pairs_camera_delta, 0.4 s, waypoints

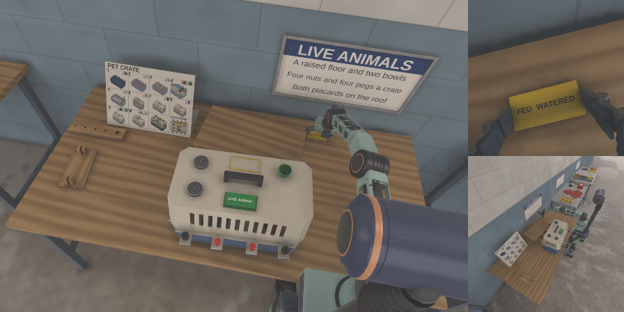R 415 -105 1542, 0 20 98, 99 14 -3, 99. Base. Camera 1192, 5 -58 -81

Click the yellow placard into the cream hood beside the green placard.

position x=+0 y=-3 z=-5 grip=-11 | base forward=+0 left=+0 turn_left=+0.0
